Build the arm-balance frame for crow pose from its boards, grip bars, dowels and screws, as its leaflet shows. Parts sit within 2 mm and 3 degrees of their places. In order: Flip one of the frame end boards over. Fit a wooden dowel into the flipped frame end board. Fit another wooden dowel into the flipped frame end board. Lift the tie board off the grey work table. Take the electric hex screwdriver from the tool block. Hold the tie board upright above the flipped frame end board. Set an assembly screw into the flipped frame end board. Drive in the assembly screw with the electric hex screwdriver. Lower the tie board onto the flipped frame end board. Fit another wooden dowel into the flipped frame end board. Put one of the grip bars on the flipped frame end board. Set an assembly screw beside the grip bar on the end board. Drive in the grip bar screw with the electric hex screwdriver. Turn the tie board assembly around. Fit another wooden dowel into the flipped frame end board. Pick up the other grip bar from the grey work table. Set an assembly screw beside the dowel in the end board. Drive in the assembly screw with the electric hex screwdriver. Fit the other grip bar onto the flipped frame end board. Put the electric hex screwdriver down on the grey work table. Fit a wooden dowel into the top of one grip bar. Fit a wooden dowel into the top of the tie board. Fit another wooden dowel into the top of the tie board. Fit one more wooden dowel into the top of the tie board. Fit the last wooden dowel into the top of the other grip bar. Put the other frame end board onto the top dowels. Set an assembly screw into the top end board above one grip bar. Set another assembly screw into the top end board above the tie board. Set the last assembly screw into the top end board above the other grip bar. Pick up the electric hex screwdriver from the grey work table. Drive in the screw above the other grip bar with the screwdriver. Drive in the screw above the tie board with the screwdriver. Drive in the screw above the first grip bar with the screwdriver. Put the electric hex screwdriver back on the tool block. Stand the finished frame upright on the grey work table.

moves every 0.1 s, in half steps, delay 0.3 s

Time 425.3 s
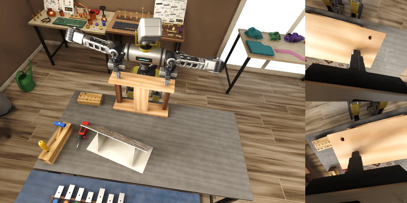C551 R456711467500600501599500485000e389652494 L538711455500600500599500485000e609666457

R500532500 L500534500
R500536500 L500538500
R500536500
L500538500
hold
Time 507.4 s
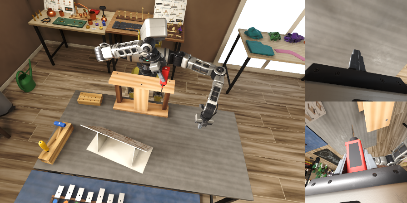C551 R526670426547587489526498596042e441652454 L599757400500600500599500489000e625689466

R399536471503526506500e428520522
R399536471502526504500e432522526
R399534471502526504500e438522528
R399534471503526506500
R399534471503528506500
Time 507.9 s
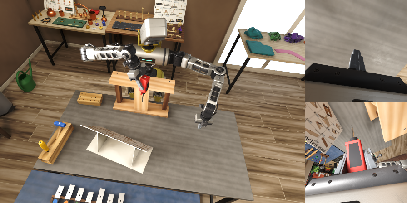C551 R498680418540590480549498587042e419658459 L599757400500600500599500489000e625689466

R401534473502528504500
R401532473502526504500
R399534471503526506500e461516532
R399534471502526504500
R399532473500526504500
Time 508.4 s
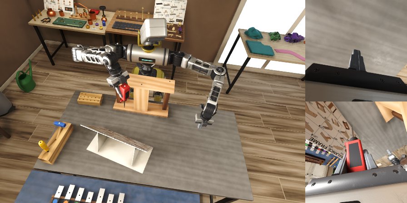C551 R471690410530591473570498571042e403665467 L599757400500600500599500489000e625690466

R399534471500526504500
R401534471498526502500
R401532471496526500500
R401532471496528498500e476518528
R401532471494528499500e480514526
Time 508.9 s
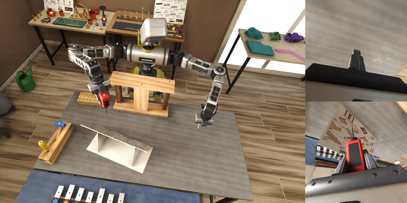C551 R443700402520593468585500552042e393671475 L599757400500600500599500489000e625689466

R401532471494526501500e484520520
R399534471494526501500e487522513
R399532471494526499500e489516513
R401532473494526499500e493512509
R401532473494526501500
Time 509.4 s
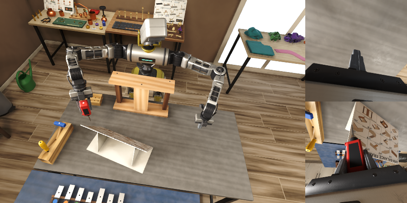C551 R415710394511591460596501529042e387677482 L599757400500600500599500489000e625689466

R401532471496526500500
R401532471496526500500
R401532471494528501500
R401532471494528501500
R401530471494526499500
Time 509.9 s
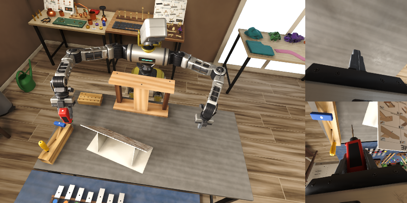C551 R387719386501589455600501504042e385682483 L599757400500600500599500489000e625689466

R407532472494524499500
R432540480494518501500
R461544487496512502500
R483528493
R498508496
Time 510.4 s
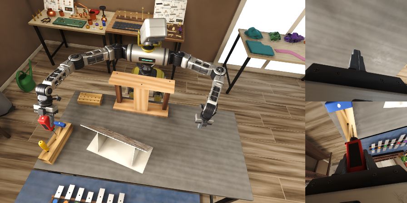C551 R361730379491587452598499480042e390686474 L599757400500600500599500489000e625689466

hold
hold
hold
R502502504500500498500e496496504
R503508508500502498500e493494509
R501514506
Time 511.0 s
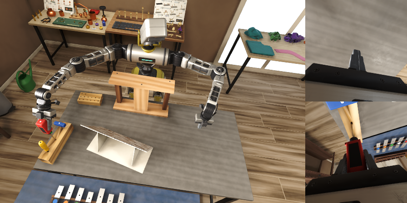C551 R357735378488587451597500477042e392690471 L599757400500600500599500489000e625689466

R502514502
R502514500
R500514500
R500508500
hold
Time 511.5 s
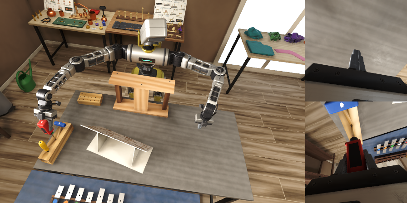C551 R358738379489587451597499476042e391690472 L599757400500600500599500489000e625690466

hold
hold
R500520500
R500540500
R500548500
R502542502
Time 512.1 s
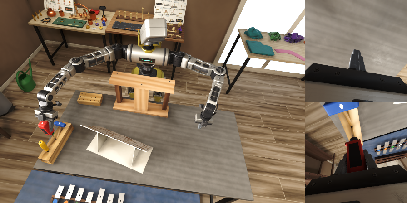C551 R358740379489587451597499476042e391691472 L599757400500600500599500489000e625690466

R502532502
R502522500
R502510500
hold
hold
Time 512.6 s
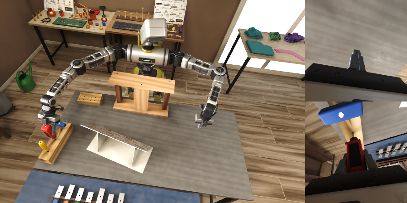C551 R358752379488586451597500476042e391696472 L599757400500600500599500489000e625690466

R500498500500500498524
hold
R500502502
hold
R500496504
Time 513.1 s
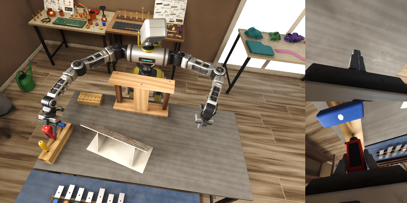C551 R358753378488587451597499476060e392697471 L599757400500600500599500489000e625690466

R503472514
R504448526
R507434530
R507434530
R509434529
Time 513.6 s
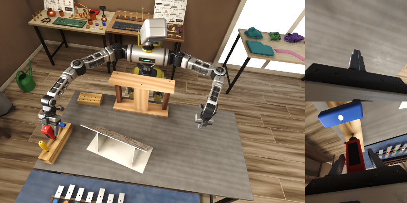C551 R358751380489587451597499476066e390696473 L599757400500600500599500489000e625690466

R506440528e485470533
R503462516e492482519
Re498496504
hold
R500502500
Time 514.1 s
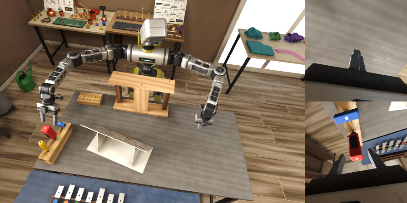C551 R360733388489587451597499476066e384688485 L599757400500600500599500489000e625690466

hold
B499500500
B493500501
B482500503
B469500505
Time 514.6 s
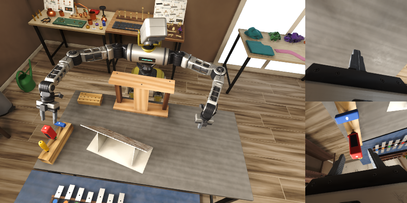C551 R360731388489587451597499476066e383687485 L599757400500600500599500489000e625689466

B457500506
B448500507
B442499508
B438499509
B437499509
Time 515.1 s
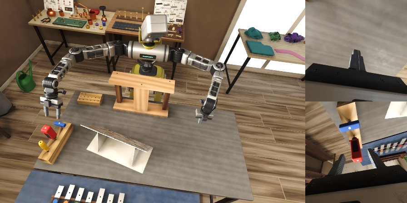C551 R363732399490587451597499477066e385687496 L602757413500600500600500490000e627689480

B439500509
B444500508
B451500507
B460500506
B471500505
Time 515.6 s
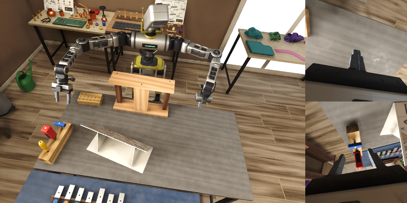C551 R370731427491587451598499480066e389687525 L609757450500600500600500493000e631689517

B483500503
hold
hold
hold
hold
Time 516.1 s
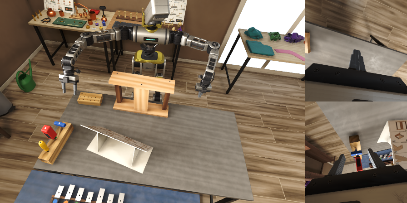C551 R375731444492587451598499482066e391687542 L612757472500600499600500496000e634689540

hold
hold
hold
R518514504489508507494 L462512503486502501540
R539528511477516512500 L426522506470504503540
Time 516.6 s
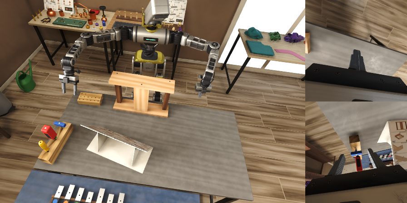C551 R375732444492587451598499482066e391687542 L612757471500600500600500496000e634689539

R550532516471516513500 L415522510464506501540
R552530516471516513500 L416518507464506503529
R554532515471516513500 L424514507464504505500
R554530519471514511500 L436510506464502503500
R553530529471510509500 L444504507464502503500
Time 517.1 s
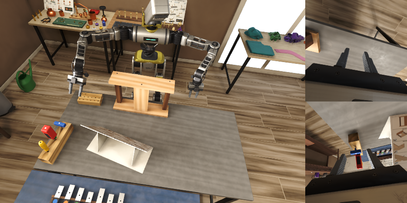C551 R383737446479576439596504472060e387689551 L597761473499598479600499492055e636691543

R551530538471508509500 L450500506464502505500
R556528545468504507500 L452498504464502505500
R557528553468500507500 L454498504464502503500
R558528563470496505500 L454498504464502503500
R560528567470494503500 L456496502464502503500e495514486
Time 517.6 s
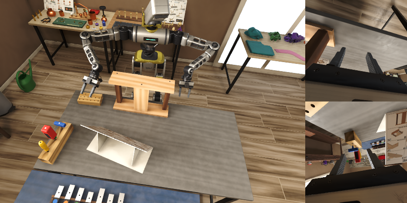C551 R398746454466555424592504461060e385694557 L581762475495585448600500490060e637694547

R562528571470492503500 L460494502464502503500
R564528571470492505500 L462494499464502503500
R562528571470492505500e507534487 L466494501464502505500
R562526571470492503500e514542477 L468492499464502505500
R564524571470492503500e520554474 L470492499464502505500
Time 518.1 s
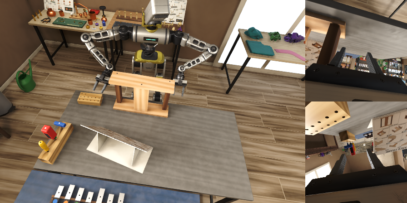C551 R414754473468530410594497466060e384700563 L569762476491563423599500489060e636698545

R566524568470492505500e527564469 L472492498462502505500
R569516552471490509500e535568465 L472492500462502503500
R575502532469490511500e538570471 L472494500464502503500
R581488507469490513500e543572482 L474492500464500505500
R581478487471490517500e543562482 L474492502464500505500
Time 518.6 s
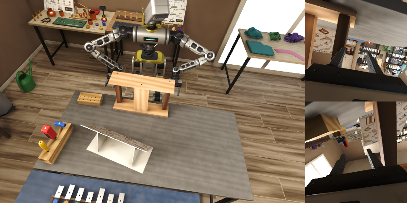C551 R432760492475503403596492475060e389713557 L561760476488533406599500487060e632708540

R566476470479492514500 L472492502464502505500
R545478462485494509500 L472492502464502505500
R524486474 L474490502464502503500
L474492502466502503500e462534479
L477490492472500504500
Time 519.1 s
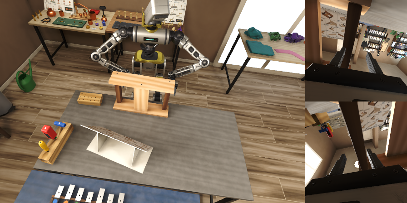C551 R452756490484477404599499484060e399730550 L553758476486500401599501486060e624720535

L480488480480500504500
R500500500 L490494483490500501500
hold
hold
L500500500
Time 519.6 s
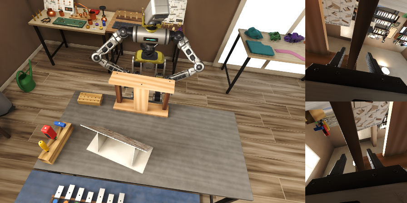C551 R453755488485475404599500485060e401731548 L547755474486474404599500485060e615728531

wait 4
R500500498
hold
R500500498
hold
hold
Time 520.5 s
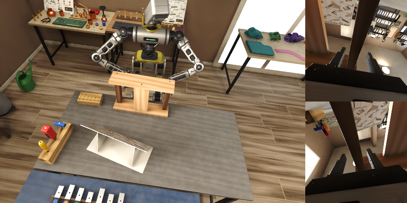C551 R453755488485475404599500485060e401731548 L547755474486474404599500485060e615729530

R496494480498500502500 L496494478
R493488461 L490488459
R490486451 L489484449
R491486449 L491486449
R491486449 L493486448e490486479
R494486452 L494488452e488486479
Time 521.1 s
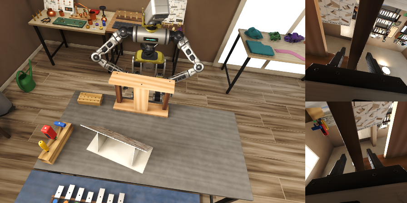C551 R452753482486474405599500485060e401730547 L546753468486474405599500485060e614728529

R496492472 L495492470
hold
hold
hold
R500500500500500500460 L500500500500500500460
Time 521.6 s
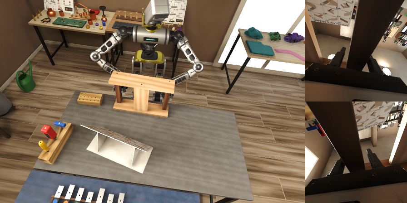C551 R451750471486474405599500485060e401727544 L544750457486474405599500485060e611725524

R500500500500500500460 L500500500500500500460
R500500500500500500460 L500500500500500500460
R500500500500500500490 L500500500500500500463
R500498500500500500490 L500498500
R502486500502500500490 L500486500
R504472498504502500500 L504472498504504498500
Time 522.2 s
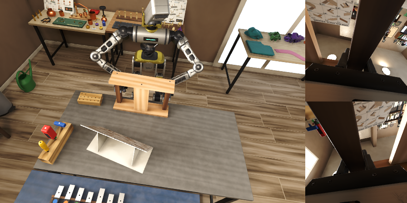C551 R451750471486474405599500485036e401727544 L545750457487474404599500487036e611726524

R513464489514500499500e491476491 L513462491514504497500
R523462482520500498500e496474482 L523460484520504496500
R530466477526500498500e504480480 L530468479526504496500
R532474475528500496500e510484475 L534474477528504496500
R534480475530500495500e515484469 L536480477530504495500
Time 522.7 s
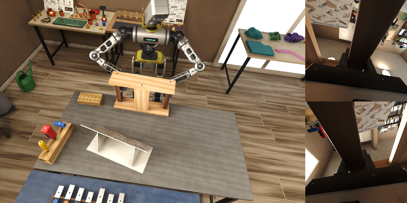C551 R452748470486482403599500485036e399724543 L546748456487482402599500487036e615722525

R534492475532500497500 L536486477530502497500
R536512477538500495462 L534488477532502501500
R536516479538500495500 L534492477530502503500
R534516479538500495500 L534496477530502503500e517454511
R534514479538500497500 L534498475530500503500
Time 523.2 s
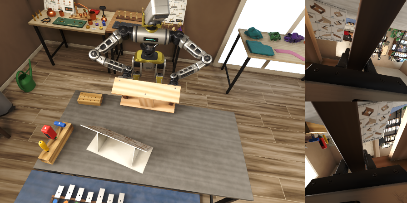C551 R461743463485512402599501485038e401719536 L555745449486517402599497486036e624708528

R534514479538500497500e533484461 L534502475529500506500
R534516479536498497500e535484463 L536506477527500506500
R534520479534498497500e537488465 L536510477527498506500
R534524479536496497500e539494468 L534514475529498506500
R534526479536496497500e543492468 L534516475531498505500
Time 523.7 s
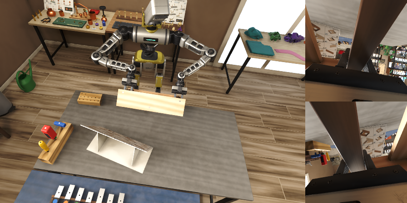C551 R471748457487549414599499484036e409717526 L565749443488551415599497484036e627695529

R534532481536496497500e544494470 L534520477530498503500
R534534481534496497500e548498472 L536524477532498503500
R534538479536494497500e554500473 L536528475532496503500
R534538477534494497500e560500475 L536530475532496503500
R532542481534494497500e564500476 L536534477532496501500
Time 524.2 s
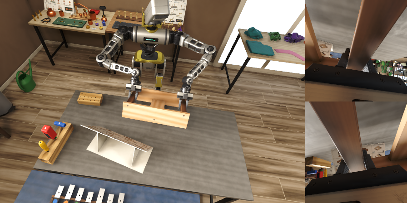C551 R481756450490577436599499483036e421715517 L575758436491577437599498484036e622686523

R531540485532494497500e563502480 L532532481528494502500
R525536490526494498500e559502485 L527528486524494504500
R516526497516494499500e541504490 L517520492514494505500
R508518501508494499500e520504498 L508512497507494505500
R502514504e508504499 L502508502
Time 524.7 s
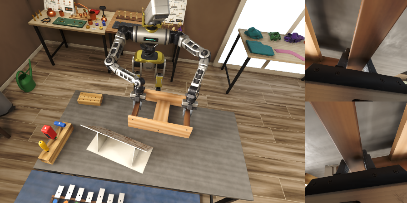C551 R490769444495594466598499483036e439716510 L584770430495594466598499483036e609690512

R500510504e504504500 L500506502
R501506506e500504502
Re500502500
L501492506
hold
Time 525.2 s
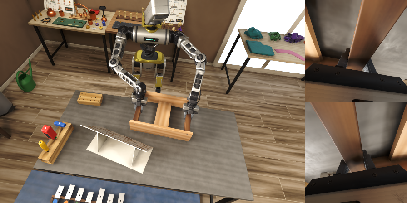C551 R492775442495596473598500482036e445717509 L586776428496596472598499482036e604696509

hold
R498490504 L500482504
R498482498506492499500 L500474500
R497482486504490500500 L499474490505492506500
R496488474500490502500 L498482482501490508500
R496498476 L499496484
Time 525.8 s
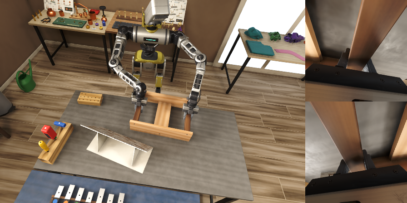C551 R492775442496596473598499482036e445717510 L586776428496596473598499482036e604695509

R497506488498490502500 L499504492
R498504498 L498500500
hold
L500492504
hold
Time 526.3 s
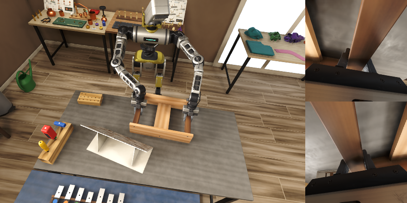C551 R492776437496596472599500484036e449716508 L586776424496596472599499484036e600698507

hold
R498506502504492500540 L500502504508492501540
R498506502504492500540 L500502504508492501540
R498502502504494500523 L501508510508496501529
R498500500 L501508508504498502500
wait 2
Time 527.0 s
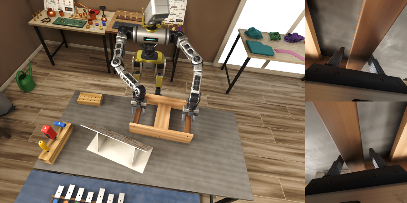C551 R492776437497596473599500486076e450716509 L586776424497596473599499486076e598698506

R500494502 L502496504
R503464510 L503468512
R504432520e471472494 L504434520
R502416526e467464493 L502416526
R502416528 L503414530
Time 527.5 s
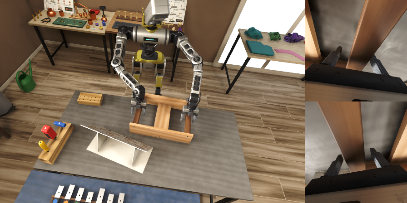C551 R492776437497597474599500488080e449716508 L586776425496597474599500487080e598699506

R503414532 L503414534
R503408536 L503408536
R502406540 L502406540e535450535
R501412538 L502412540e529450536
R502446526 L502446526
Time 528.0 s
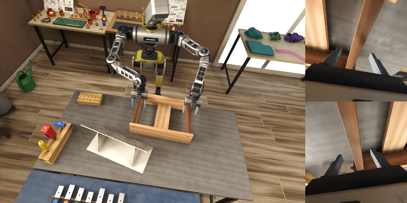C551 R493755444497596474599500488080e441708507 L587755432497597474599500487080e610685513

R501482508
hold
hold
hold
hold
